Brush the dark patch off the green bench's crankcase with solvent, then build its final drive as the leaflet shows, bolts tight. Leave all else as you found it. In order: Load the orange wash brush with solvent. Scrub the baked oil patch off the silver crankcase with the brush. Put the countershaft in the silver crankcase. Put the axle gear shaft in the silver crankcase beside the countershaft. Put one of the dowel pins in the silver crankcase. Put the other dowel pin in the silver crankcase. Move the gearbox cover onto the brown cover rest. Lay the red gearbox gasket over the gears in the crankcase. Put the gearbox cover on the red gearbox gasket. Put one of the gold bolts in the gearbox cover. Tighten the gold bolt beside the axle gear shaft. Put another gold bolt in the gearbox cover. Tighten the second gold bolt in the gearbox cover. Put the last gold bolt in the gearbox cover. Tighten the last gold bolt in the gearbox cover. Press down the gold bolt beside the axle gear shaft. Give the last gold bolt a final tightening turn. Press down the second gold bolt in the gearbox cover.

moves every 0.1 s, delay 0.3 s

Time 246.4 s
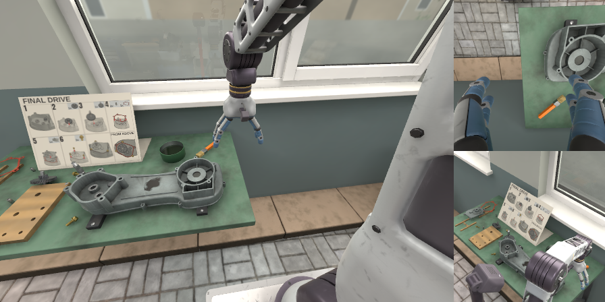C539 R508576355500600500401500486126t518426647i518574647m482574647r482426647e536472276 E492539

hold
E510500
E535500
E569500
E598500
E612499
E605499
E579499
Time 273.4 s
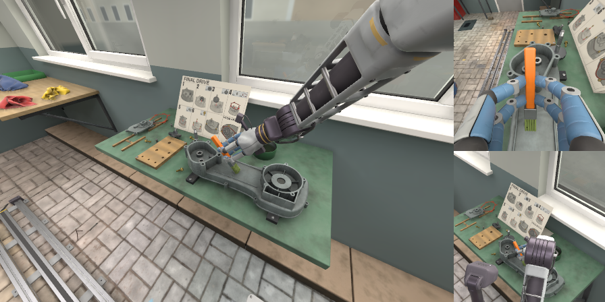C539 R504588357429564528540505591009t519489645i518514646m482514645r482489645e551481273 E529539

R473501515
R484501510
R503500502
R521500495
R529501491
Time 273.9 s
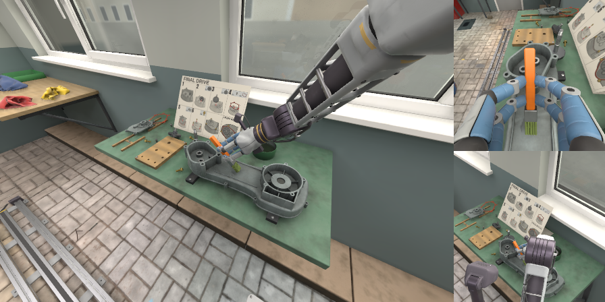C539 R499588361429565528540505591009t519489646i518514646m482514645r482489645e549482276 E529539

R519503496
R497501505
R479502513
R472500515
R485501509
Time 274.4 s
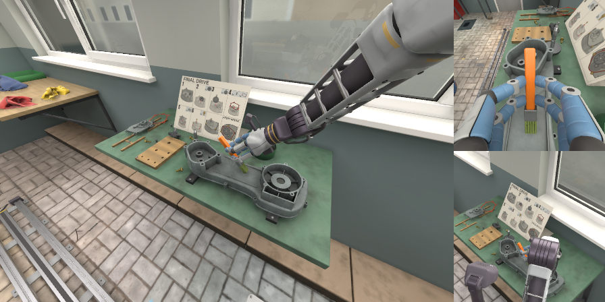C539 R507588359429564528540505591009t519489645i518514646m482514645r482489645e553481275 E529539

R507500500
R524500493
R531502490
R516501497
R494502506
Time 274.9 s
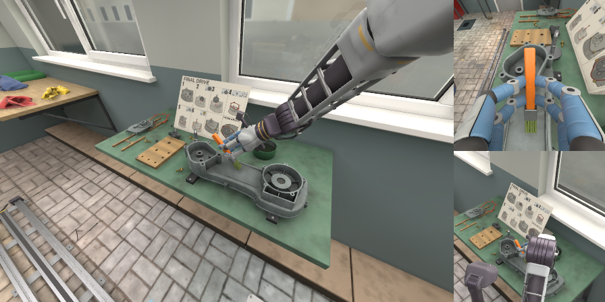C539 R504588362429564528540505591009t519489645i518514646m482514645r482489645e551482277 E529539

R477502514
R471500516
R486500509
R508500500
R525501493
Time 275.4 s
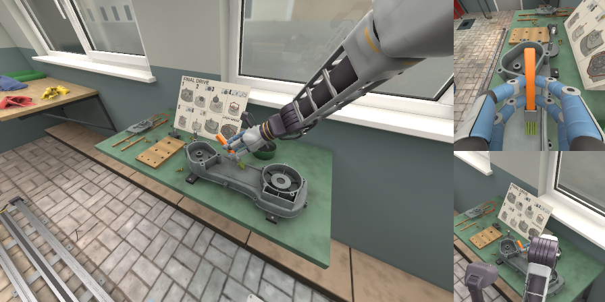C539 R503588364429565528540505591009t519489646i518514646m482514645r482489645e551483278 E529539

R530501490
R515501497
R493501506
R475501514
R469500517
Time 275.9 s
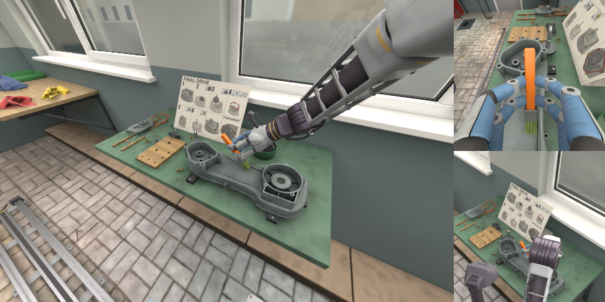C539 R510588363429564528541505591009t519489645i518514646m482514645r482489645e554483277 E528539

R478501512
hold
R498500501
hold
R499498501
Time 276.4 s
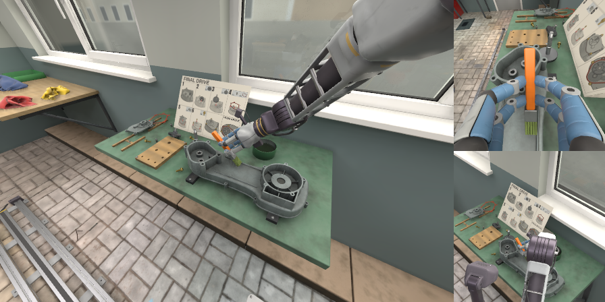C539 R501588368429565528540505591009t519489645i518514646m482514645r482489645e550485281 E529539

R501488501499501501500
R506478502496504501500
R523479505489511500500
R540488508481519499500
R550495509476524498500
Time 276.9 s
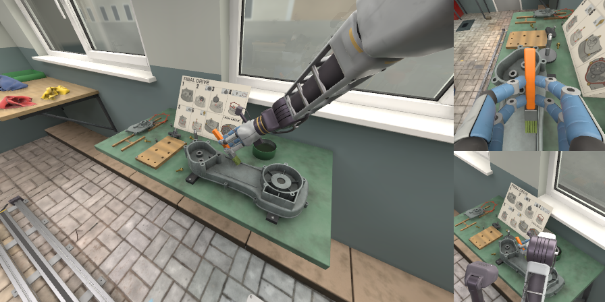C539 R502583369430565528543508590009t519489645i518514646m482514645r482489645e550483278 E529539

R553497510474527498500
R555499511474529497500
R555499511475530496500
R555499510477531496500
R555500510479533496500
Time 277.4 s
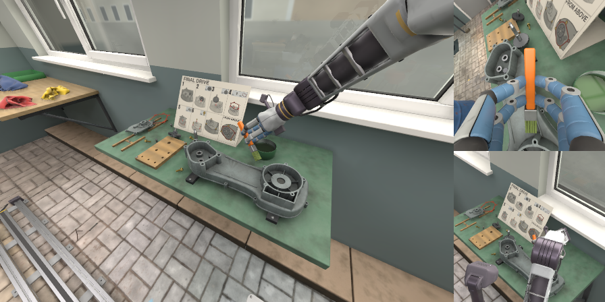C539 R525580373442577525573535559009t519489645i518514646m482514645r482489645e556483277 E529539

R555500510480534495500
R554501511481534494500
R551508510484535494500
R547517509486535494500
R542528508488536493500
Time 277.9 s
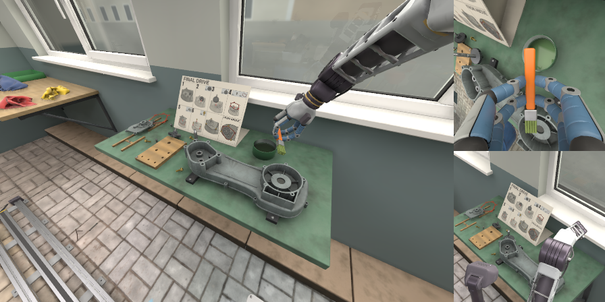C539 R558581379464591519591539484009t519489645i518514646m482514645r482489645e564487282 E529539

R537537508489537492500
R534542508491537492500
R533544507492536492500
R527543506493531493500
R520541506494524495500
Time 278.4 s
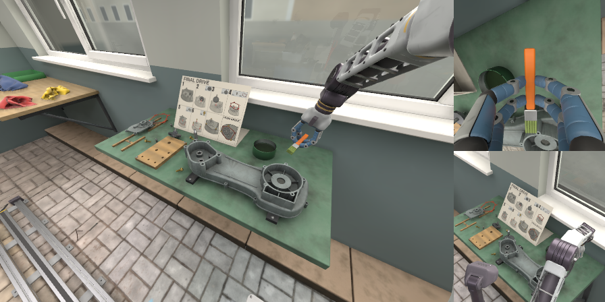C539 R581596383487598514562519424009t519489645i518514646m482514645r482489645e569495292 E529539

R510533505497513497500
R503524504
R499514502
R499509501t500523487i500465479m500467481r500532481
R499502500t500508496i500487495m500488495r500512495
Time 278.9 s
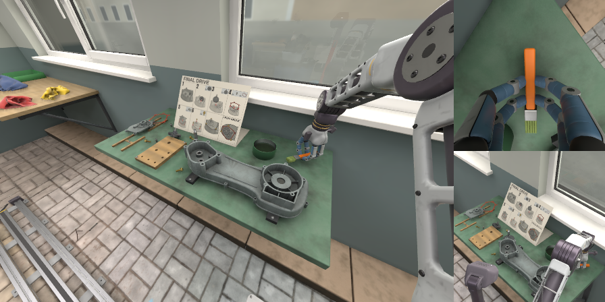C539 R591614386499600508532508406009t519489645i518514646m482514645r482489645e572505301 E529539

Rt500499500i500500501m500499500r500500501
Ri500501500m500501500r500499500
hold
Rt500500499i500500499m500500499r500500499
Rt500498499i500502499m500501499r500498499
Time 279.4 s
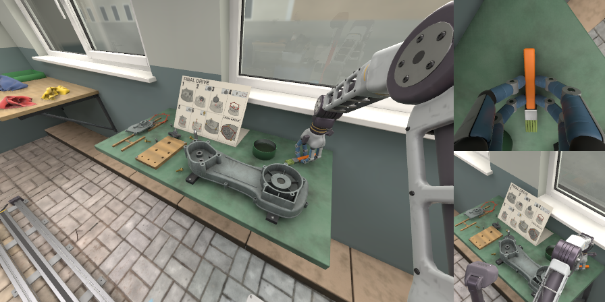C539 R590617386499600508532508406013t519487646i518516647m482516646r482487646e572506303 E529539

Rt500492500i500506500m500506500r500492500
Rt500490501i500508500m500509501r500490501
Rt500493501i500505500m500506501r500492501
Ri500502500m500502500
Rm500499500r500499500
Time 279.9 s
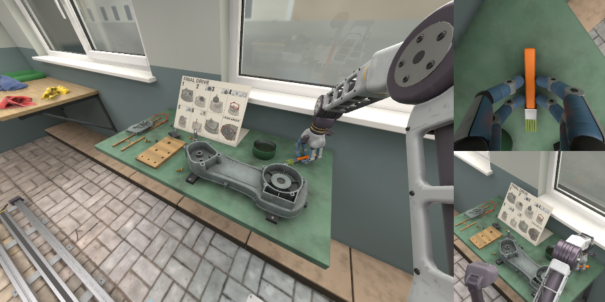C539 R590617386499600508533508406025t519480646i518521646m482521646r482481646e572506303 E529539

hold
hold
hold
R500499500
hold
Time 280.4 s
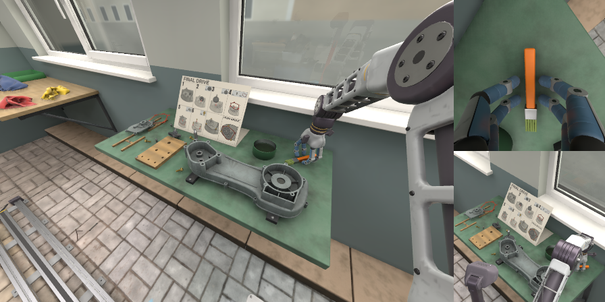C539 R590617386499600508533508406030t519477646i518524646m482523646r482477646e572506303 E529539

R500499500
hold
hold
E493501
E473501
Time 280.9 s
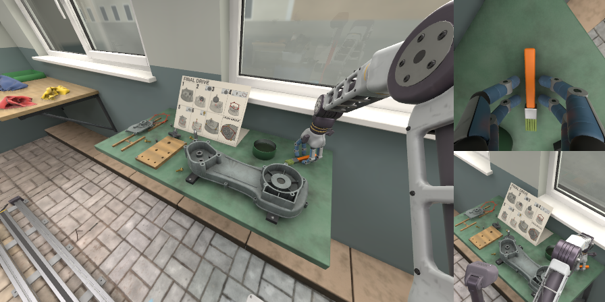C539 R590617386499600508533508406030t519477646i518524646m482523646r482477646e572506303 E529539

E442501
E408501
E380501
E360502
E352502
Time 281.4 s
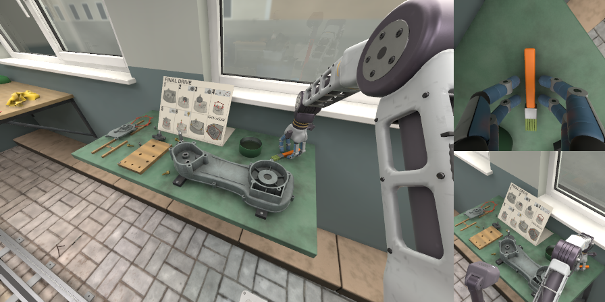C539 R573615393498600508541508409030t519477646i518524646m482523646r482477646e562505308 E520539

E356502
E372501
E398501
E433501
hold
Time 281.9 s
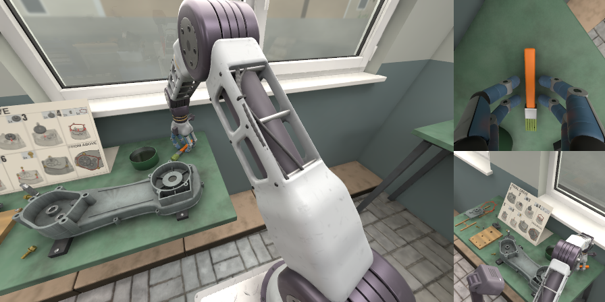C540 R449616400494600505590508458030t519477646i518524646m482523646r482477646e496506329 E478540

hold
hold
hold
hold
hold
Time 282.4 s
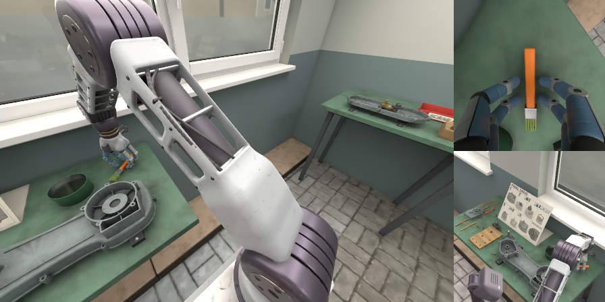C540 R393616373492600502599508493030t519477646i518524646m482523646r482477646e462506323 E461540

R500498500
R504486500499501499500
R510473499498503498500t500497500i500502500m500502500r500498500
R524467498495506496500m500503500r500497500
R537468497492510494500
R545469497490513492500
R549470496488515491500i500501500
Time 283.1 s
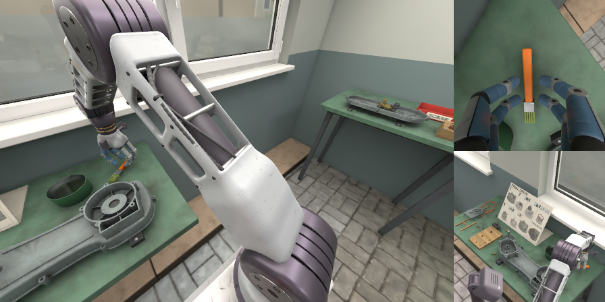C540 R395609372494600500599506490032t519476646i518524646m482524646r482476646e466501322 E461540

R550470496487515491500
R551469496488514490500
R551470496488514490500
R551470497487515490500
R551470497487515490500
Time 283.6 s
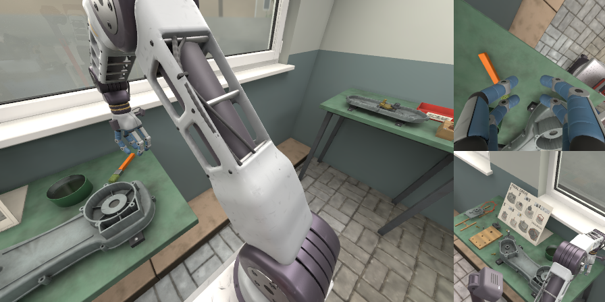C540 R420592369506598481594488467036t519474646i518526646m482526647r482474646e480492322 E461540

R551470496488515491500
R551470496488515491500
R548472497488513491500
R530483498492508494500
R511494499
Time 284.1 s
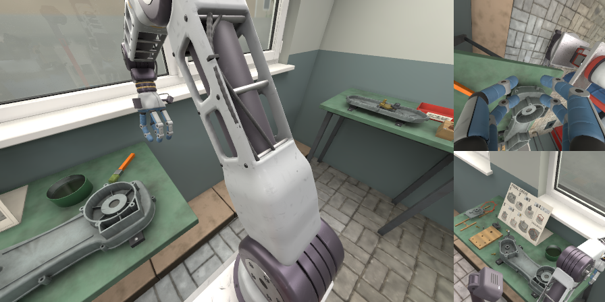C540 R448575366512590457578465448036t519474646i518526646m482526647r482474646e493485323 E461540

hold
hold
hold
B500503500
B500508500
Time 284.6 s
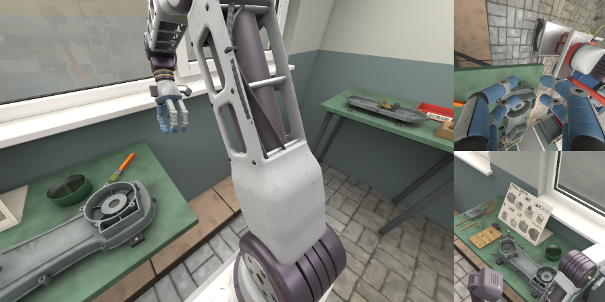C540 R458569365513585448570455444036t519474646i518526646m482526647r482474646e497484323 E461540

B500514500
B500520500
B500525500
B500531500
B500536499
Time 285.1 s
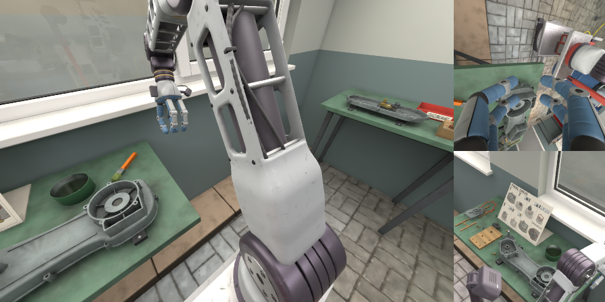C540 R451571364514584448570455445036t519474646i518526646m482526647r482474646e489486321 E461540

B500541499
B500545499
B500550500
B500554500
B500558500
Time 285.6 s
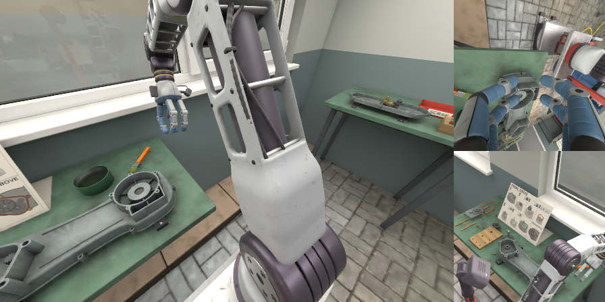C541 R456572358514584448570455445036t519474646i518526646m482526647r482474646e496488317 E461540

B500561499
B500564499
B500567499
B499570500
B499572500
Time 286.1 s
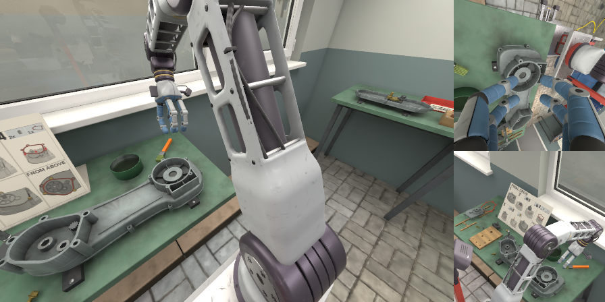C540 R454569361514584448570455444036t519474646i518526646m482526647r482474646e493484319 E461540

B500573499
B500574499
B500575499
B500575499
B499574499
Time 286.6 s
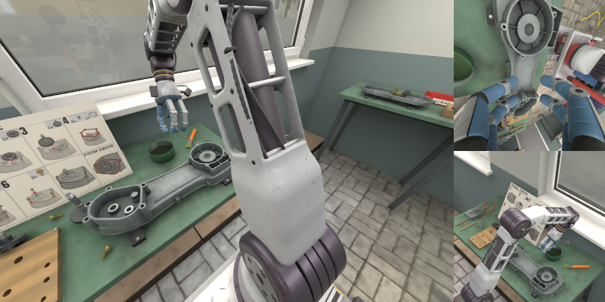C540 R451571358514584448570455445036t519474646i518526646m482526647r482474646e487486314 E461540

B499573500
B500572500
B500571499
B499569499
B499567499
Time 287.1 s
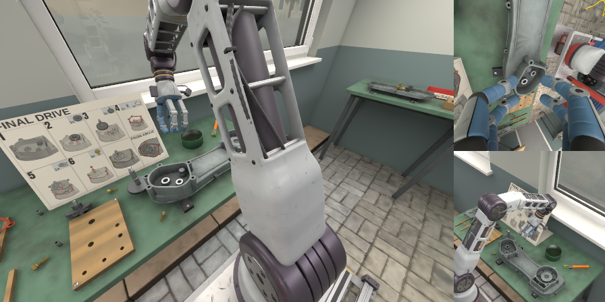C540 R446570355514584448570455444036t519474646i518526646m482526647r482474646e482485310 E461540

B499564499
B499560499
B500556500
B500552500
B499548500
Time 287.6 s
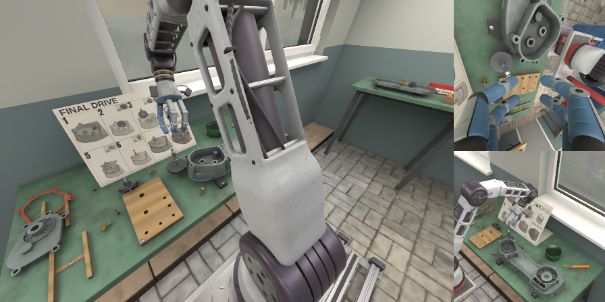C540 R451571359514584448570455445036t519474646i518526646m482526647r482474646e487487315 E461540

B499544499
B500539499
B500534500
B499528500
B499523500
